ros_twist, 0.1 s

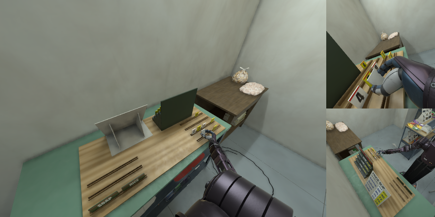R 347 -586 60, 94 -5 -33, -5 -100 0, 31, tips 13 16 105, 19 60 105, 6 60 105, -9 36 47, -18 35 43. Base. Camera 118 -54 684, 63 -46 -63, -59 -81 0

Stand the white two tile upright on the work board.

twist: {linear: {x: -0.006, y: -0.002, z: -0.016}, angular: {x: 0.00, y: 0.00, z: 0.00}}
gripper: {position: 0.017}
thumb: {thumb_x: 0.000, thumb_y: 0.000, thumb_z: 0.000}
index: {index_x: 0.000, index_y: 0.000, index_z: 0.000}
middle: {middle_x: 0.000, middle_y: 0.000, middle_z: 0.000}
ring: {ring_x: 0.000, ring_y: 0.000, ring_z: 0.000}
little: {little_x: 0.000, little_y: 0.000, little_z: 0.000}
cmd_vel: {linear: {x: 0.000, y: 0.000}, angular: {z: 0.00}}
